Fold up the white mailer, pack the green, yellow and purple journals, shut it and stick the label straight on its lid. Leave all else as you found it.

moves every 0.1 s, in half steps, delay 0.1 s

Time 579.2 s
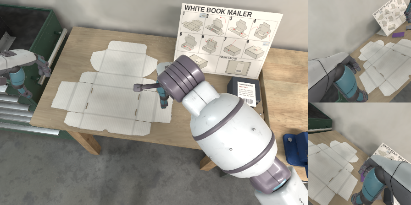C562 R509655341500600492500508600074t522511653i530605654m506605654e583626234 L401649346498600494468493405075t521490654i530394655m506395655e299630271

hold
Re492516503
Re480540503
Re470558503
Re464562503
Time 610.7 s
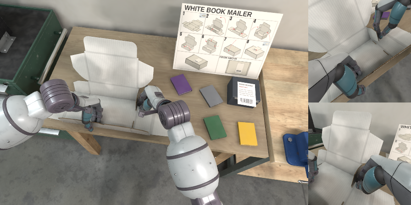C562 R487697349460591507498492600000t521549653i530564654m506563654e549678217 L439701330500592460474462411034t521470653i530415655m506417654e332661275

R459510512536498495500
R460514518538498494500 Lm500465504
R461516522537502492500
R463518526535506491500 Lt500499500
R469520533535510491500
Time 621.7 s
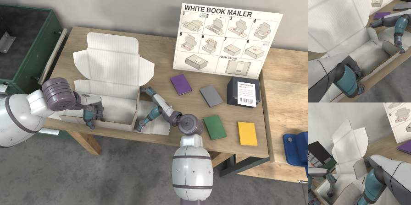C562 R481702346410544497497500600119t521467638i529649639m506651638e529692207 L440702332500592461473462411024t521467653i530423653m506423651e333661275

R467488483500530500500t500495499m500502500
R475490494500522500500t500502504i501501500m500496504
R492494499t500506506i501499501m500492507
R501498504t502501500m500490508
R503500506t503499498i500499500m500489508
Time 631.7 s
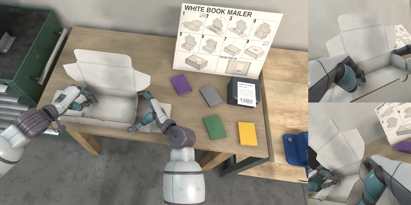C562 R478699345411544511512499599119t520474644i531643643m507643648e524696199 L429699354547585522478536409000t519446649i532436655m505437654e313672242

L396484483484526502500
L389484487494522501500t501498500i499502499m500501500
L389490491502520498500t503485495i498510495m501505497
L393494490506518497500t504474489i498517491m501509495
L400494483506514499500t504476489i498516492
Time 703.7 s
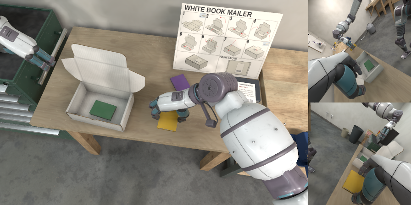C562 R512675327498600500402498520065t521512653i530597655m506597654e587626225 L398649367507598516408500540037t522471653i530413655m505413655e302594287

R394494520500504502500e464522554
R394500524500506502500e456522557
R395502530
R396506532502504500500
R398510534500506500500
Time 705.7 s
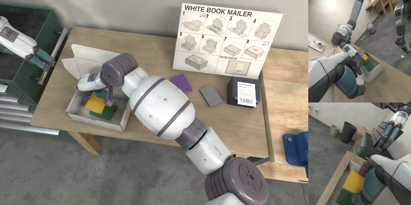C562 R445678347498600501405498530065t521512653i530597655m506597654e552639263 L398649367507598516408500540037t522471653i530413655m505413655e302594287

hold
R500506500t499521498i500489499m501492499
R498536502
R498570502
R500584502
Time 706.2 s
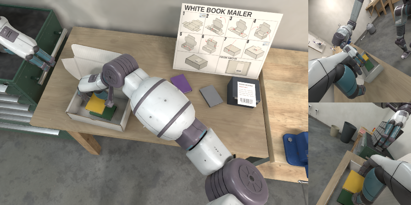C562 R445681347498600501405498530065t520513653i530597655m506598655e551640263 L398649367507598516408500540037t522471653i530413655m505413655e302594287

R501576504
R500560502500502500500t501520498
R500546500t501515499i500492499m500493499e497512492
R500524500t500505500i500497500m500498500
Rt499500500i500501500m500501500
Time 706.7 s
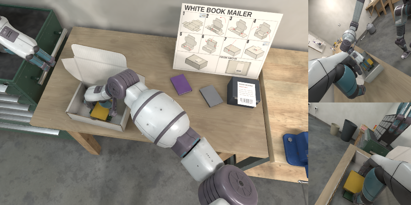C562 R445699347498600500405498531065t520512653i530597655m506598655e549647260 L398649367507598516408500540037t522471653i530413655m505413655e302594287

Rt500499500
Ri500501500m500501500
Rt500499500
Rt500497500i500503500m500503500
Rt501493500i500509499m500509499
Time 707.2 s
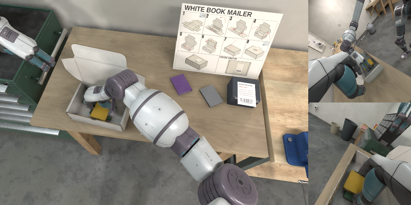C562 R445700347499600500405499531068t520511653i530600655m506600655e548647260 L398649367507598516408500540037t522471653i530413655m505413655e302594287

Rt501490500i500511499m500512499
Rt502489500i500507499m500507499
Rt502492500i500502500m500502500
Rm500499500
hold
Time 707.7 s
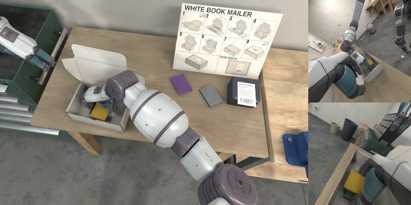C562 R445700347499600500405499531088t521502653i530610654m506610654e548647260 L398649367507598516408500540037t522471653i530413655m505413655e302594287

Rt501501500
Rt500507501i499495500m499498500
Rt500509501i499494500
Rt500509501m500498500
R500494500t500508500m500498500
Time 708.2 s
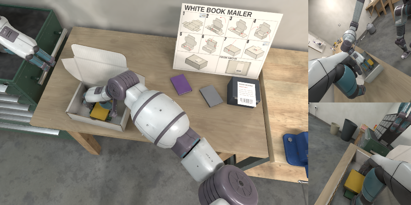C562 R445700347498600501405498531084t521503653i529605654m505610654e549647260 L398649367507598516408500540037t522471653i530413655m505413655e302594287

R502456498i500497500m500497500
R505414495t500504500i500498500m500498500
R519396489500502502500t500497500i500502500m500501500
R537410480500508500500t500492500i500508500m500504500
R567440474500516500500t500489500i500511500m500508500
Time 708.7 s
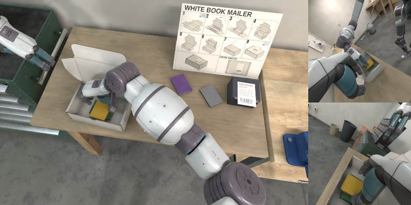C562 R447686346498600501405498532076t521509653i529604654m506608654e553642260 L398649367507598516408500540037t522471653i530413655m505413655e302594287

R593470470498520500500t500488500i500512500m500510500e576476442
R606490466498522500500t500489500i500511500m500511500e580478427
R606494466498524500500t500490499i500511500m500510500e577480422
R604494466498524500500i500505501m500508500e573478418
R604494466498524500500i500504500e568474417
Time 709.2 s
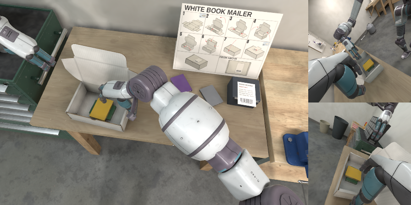C562 R470676338498600502413498549111t521491653i530622654m506622654e572635245 L399649367507598516408500540037t522471653i530413655m505413655e302594287

R606492466500524500500t500500501e564470415
R607494470500524500500e558468416
R606498482498526500500e550468428
R606500504498526500500e536470444
R593510537498526500500
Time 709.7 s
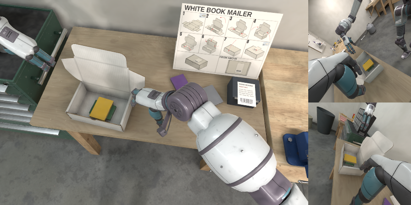C562 R499675330498600502427497568116t521490653i530626655m505626654e588627223 L398649367507598516408500540037t522471653i530413655m505413655e302594287

R577514567500526498500
R560522588500522498500
R547524598500520498500
R540522603500518500500
R540522601502518498500
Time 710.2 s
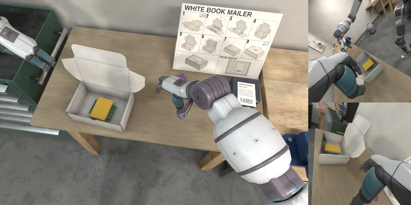C562 R518679347498600501443498582116t521490653i530626655m506626654e587628225 L398649367507598516408500540037t522471653i530413655m505413655e302594287

R540524601502518498500e461512563
R540524601502518498500e459508565
R538524603502518498500e453508566
R535522596502518498500e453508564
R521512561e470502539
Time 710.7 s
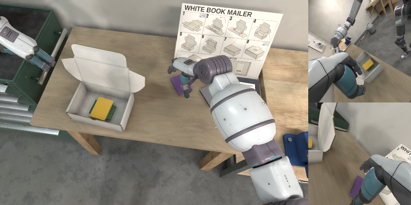C562 R531685377498600500459499591116t521490653i530626655m506626654e573632246 L398649367506598516408499540037t522471653i530413655m505413655e302594287

R505506521504504497500
hold
hold
hold
hold
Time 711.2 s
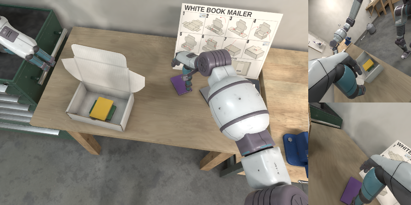C562 R532686382499600502462498593116t521490653i530626654m506626654e572632248 L398649366507598516408500540037t522471653i530413655m505413655e302594287

R499502504
R501500504
hold
hold
hold
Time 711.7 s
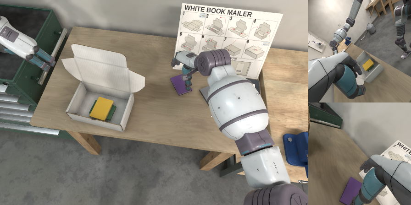C562 R532686383499600502462498592116t521490653i530626654m506626654e572632248 L398649367507598516408500540037t522471653i530413655m505413655e302594287

hold
R502534502
R507564505
R507572503
R505554503
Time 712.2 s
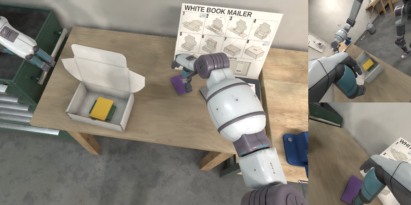C562 R533693383499600502462498592116t521490653i530626654m506626654e570634248 L398649367507598516408500540037t522471653i530413655m505413655e302594287

R500546502
R500544498
R500528498
hold
Rt500506501i500496500m500496500
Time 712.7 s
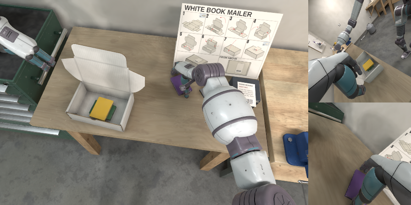C562 R533704383499600502462498592117t521489653i530626654m506626654e567639248 L398649367507598516408500540037t522471653i530413655m505413655e302594287

Rt500509501i500493500m500493500
Rt500513501i500491500m500489500
Rt500514501i500490500m500488501
Rt500510502i500497501m500498501
Rt501523502i500489501m500494500
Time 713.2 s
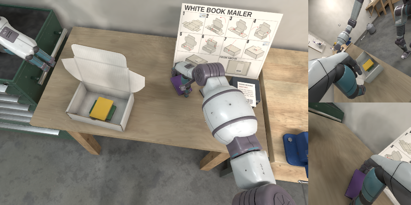C562 R534704383499600501462498593102t521495653i529616655m506617654e567639249 L398649366507598516408500540037t522471653i530413655m505413655e302594287

Rt501535500i500481500m500491499
Rt502538499i500479499m500489499
Ri500481500
Rt502537499i500480500m500491500
hold
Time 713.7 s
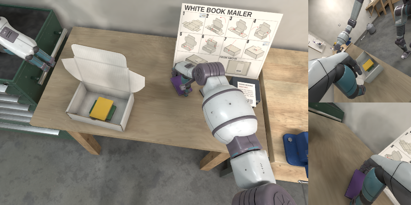C562 R534703383499600501462499593094t521499653i530612655m506613654e567639249 L398649366507598516408500540037t522471653i530413655m505413655e302594287

hold
R498470500
R495434495e525472490
R490412475502496502500
R477424445502490502500
R467450418500486500500
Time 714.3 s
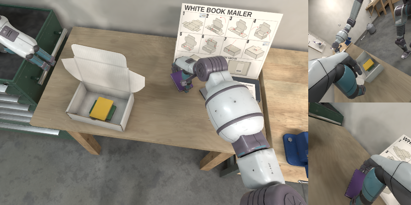C562 R532690380499600502460498592094t521500653i530613655m506614654e574633244 L398649367507598516408500540037t522471653i530413655m505413655e302594287

R462464407500482500500
R459472403498482502500
R459476401498482502500
R459474401498482500500e540478443
R457472401496482501500e537474448
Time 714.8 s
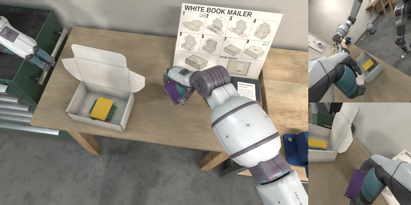C562 R523682357499600503448497585094t521500653i530613655m506614654e583631230 L398649367507598516408500540037t522471653i530413655m505413655e302594287

R453474402496480503500e529478453
R445476407496478503500e522482460
R430480426498476500500
R412486451498474500500
R398498483496474503500
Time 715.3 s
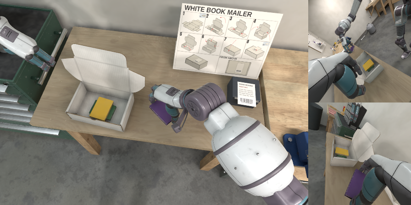C562 R509675333499600503433497574094t521500653i530613655m506614654e590625219 L398649367507598516408500540037t522471653i530413655m505413655e302594287

R392504510496474503500
R393506526498474500500
R394506534500476500500
R394506536500476500500e436524587
R394508534500476500500e432518585
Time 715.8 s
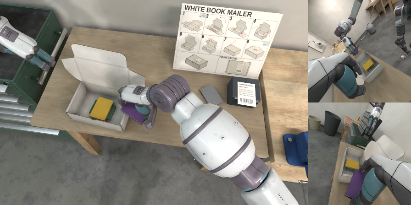C562 R478676336498600501416498555094t521500653i530613655m506614654e575635241 L398649367507598516408500540037t522471653i530413655m505413655e302594287

R396506534500476502500
R396506534500476502500
R396508534500478500500
R402510531500478500500
R439504521
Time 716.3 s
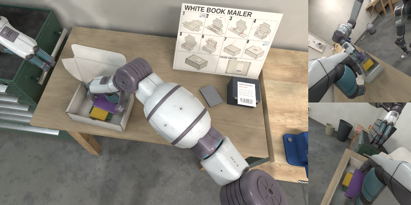C562 R453678344498600500407498537094t521500653i530613655m506614654e558638258 L398649367506598516408500540037t522471653i530413655m505413655e302594287

R479500507502496500500
hold
hold
hold
hold
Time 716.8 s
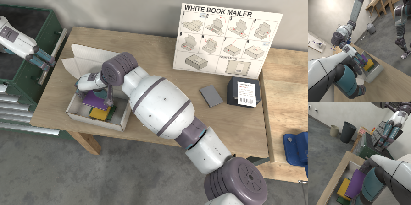C562 R445678347498600501405498531094t521500653i530613655m506614654e551639264 L399649367507598516408500540037t522471653i530413655m505413655e302594287

R498534502
R500564502
R504576499
R504560501e496518488
R502548500
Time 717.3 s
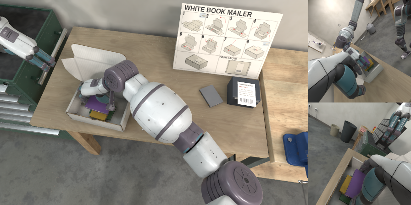C562 R445689347498600500405498531094t521500653i530613655m506614654e550644261 L398649367507599516408500540037t522471653i530413655m505413655e302594287

R500538500t501526500i499484500m501492499
R500524498t500509501i500495501m500497500
R500508500t500499500i500501500m500501500
hold
Rm500501500
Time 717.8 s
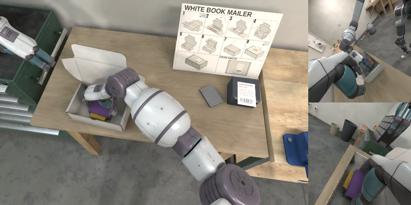C562 R445697347498600501405498531096t521498653i530614655m506615654e549646260 L398649367507598516408500540037t522471653i530413655m505413655e302594287

Rt500500501i500501500m500501500
Rt500498500i500503500m500503500
Rt500494500i500507500m500508500
Rt500494500i500508500
Rt500497500i500505500
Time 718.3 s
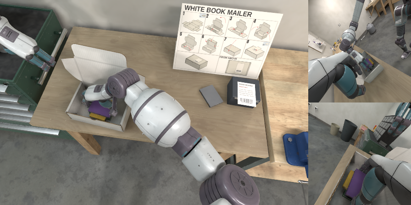C562 R445697347498600501405498531109t521492653i530621655m506622655e549646260 L398649367507598516408500540037t522471653i530413655m505413655e302594287

hold
hold
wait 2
R500498498
hold
hold
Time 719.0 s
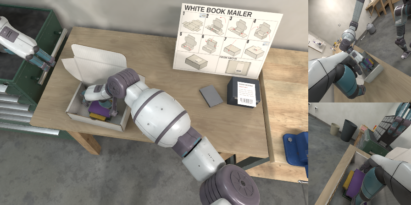C562 R445697347498600501405498531113t521491653i530624655m506624654e549646260 L398649367507598516408500540037t522471653i530413655m505413655e302594287

R502500500
hold
R500492500
R499456496 L505502505500510500500
R503416493i500499500m500498500 L512502512500520500500
R517400489502496500500t500504500i500495500m500495500 L516502514500524500500
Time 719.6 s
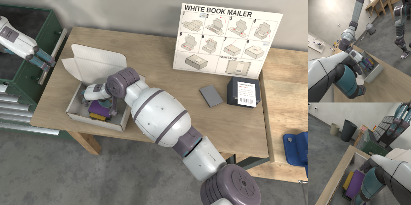C562 R446691346498600501405498531112t521491653i530624655m506624654e551643261 L399649367508598516410500544037t522471653i530413655m505413655e305595289

R530404485502490500500t500507500i500492500m500491500 L516504514498522500500e537498529
R549418478504482497500t500510500i500490500m500490500 L514506514500522500500
R567426474508476497500t500510499i500490499m500489500e552454484 L515502516500524502500
R579434474508472497500t500510500i500490500m500489500 L514504514500524502500
R586438481508470497500t500510500i500490500m500489500 L516502514500522502500
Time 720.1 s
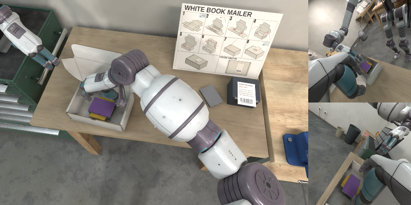C562 R458668341499600506401498517086t521504653i530610654m506610654e563632258 L403650371511598513422500563037t522471653i530413655m505413655e315595296

R586448493506466497500t500510500i500490500m500489500 L514504514500522500500
R586456505506464499500t500510500i500489500m500489500 L514504514500524500500
R584464518506462499500t500509500i500489500m500489500 L513506516500524502500
R584470524504464499500t500510500i500489500m500489500 L515504516500522502500
R581470524504464499500t500509500i500495500m500495500 L517502516500522502500e546490523
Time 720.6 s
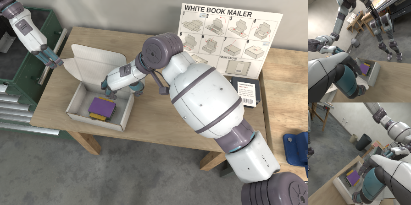C562 R480655342497599513401499485054t521518653i530594655m506593654e570625255 L407651375514598511438500578037t522471653i530413655m505413655e326596303

R577472527504462499500t500509500i500495500m500496500 L514502514500524502500
R560480533504462499500t500505499i500495499m500497499 L514502514500524502500
R539492541504464499500t500499500i500499500m500499500 L514508514500522502500
R510504551502464498500t500501500i500499500 L519514515500522500500
R487514559500464498500t500507499i500497500m500499500e436480570 L520518513500522500500
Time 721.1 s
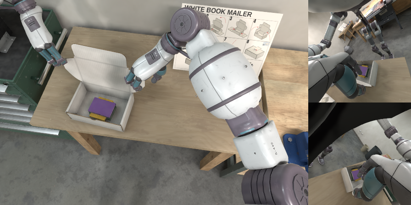C562 R496649350490598516412499453040t521527653i530587654m506587654e564620263 L411652379516598508456500590037t522471653i530413655m505413655e339595308

R470530555500468498500t501518497i500489498m500495499 L519532507500514502500
R464544546502474498500t500501500i500501500m500500501 L518540501500506502500
R464556528502486498500t500495501m500501501 L519540495e514514502
R468558515 L519536493e510512500
R483542505 L513522494
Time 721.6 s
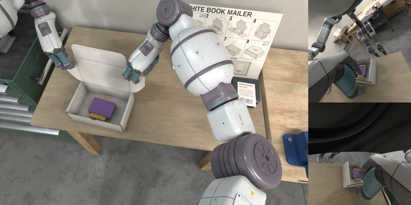C562 R488658362487598513425499434032t521533653i530585654m506586655e551620274 L416661380516599506464500593037t522471653i530413655m505413655e345599310

L506510497
hold
hold
hold
hold
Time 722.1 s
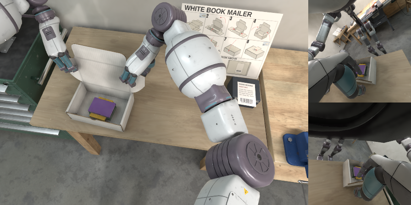C562 R486663362488598513424500435037t521530653i530587654m506586655e549622274 L417663379516599506464500593037t522471653i530413655m505413655e346600310

L500498500
hold
hold
R493500497500514500500 L503498495500484500500
R487500496500530500500 L509498491500468500500
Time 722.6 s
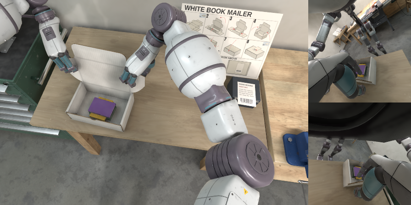C562 R486663362489598514422500437037t521530653i530587654m506586655e550622273 L418663379515599507460500592037t522471653i530413655m506413655e344600310

R487498492500538500500 L508500489500462500500
R487496492500538502500 L508498489502464498500e451502481
R491496491500538502500 L504498487501464496500e446500478
R493498493502538502500 L504500487501462496500e442504475
R493498491505536503500e539508462 L502500490503462495500m500500499e441506473
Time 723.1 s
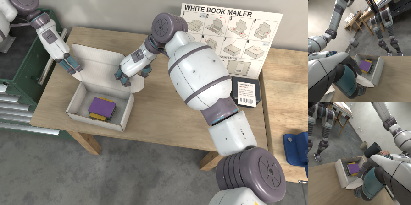C562 R483663360495598517405500468037t521529653i530587654m506587655e558626266 L419663376512598513431499573038t521471653i530413655m506413655e331601304

R492500489505536505500m500500499 L502500488503462493500e443506470
R495494491507536505500 L502496488503462491500e443506468
R495496491507536507500 L502496490502464490500e442506466
R493496491510536511500 L502498488504464485500m500502500e442508464
R491494491512536512500t502501500 L502496488506464485500
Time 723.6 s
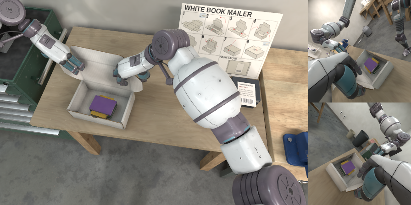C562 R481662358497597523400497498039t520528653i530587654m506587654e565628258 L420663373513597519413502549039t520472653i530413655m506412654e320602299

R490494489512536510500m499499500 L502494488508464485500t502499500
R490496489514534510500t502502500 L504496487507466483500t503498501
R488496490516534510500t503502500 L506498487509466482500
R487496492517534507500 L508498487512466484500m499501500
R482496491519532505500t503502500 L510498484516468485500t503498500
